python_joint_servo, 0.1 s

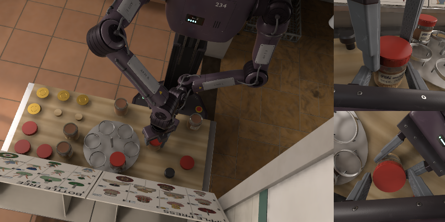R joints 97 14 -129 91 -53 6 -50, 465 -76 971, 0 0 -100, -59 80 0, 68. L joints 16 11 -87 79 57 -25 -152, 461 -75 928, 91 -25 -34, -26 -96 0, 57. Torso joints 901. Base. Camera 953 -112 2227, -44 4 -90, -17 98 13
right.servo_j([1.695, 0.252, -2.252, 1.595, -0.922, 0.104, -0.872])
right.gripper.move(0.068)
left.servo_j([0.274, 0.201, -1.514, 1.378, 1.000, -0.435, -2.645])
left.gripper.move(0.057)
torso.move(0.901)
base.move(0.000, 0.000, 0.000)

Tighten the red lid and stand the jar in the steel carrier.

right.servo_j([1.710, 0.248, -2.261, 1.602, -0.915, 0.114, -1.360])
left.servo_j([0.276, 0.205, -1.512, 1.392, 0.998, -0.446, -2.650])
left.gripper.move(0.044)
torso.move(0.898)
